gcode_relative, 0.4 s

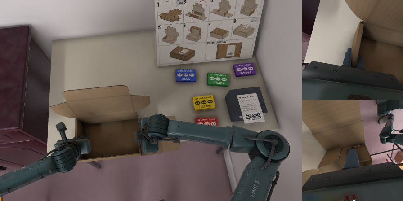R 416 -161 830, 10 25 -96, -98 20 -5, 0. L 506 61 802, 52 -9 -85, -19 -98 -1, 9. Base. Camera 210 -143 1709, 37 -10 -92, -30 -96 -1

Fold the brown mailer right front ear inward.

T1 G91 G1 X-10.2 Y37.6 Z-1.3 A-2.9 B-0.9 C-0.2 S0.0
T2 G91 G1 X0.0 Y0.0 Z0.0 A0.0 B0.0 C0.0 S6.7
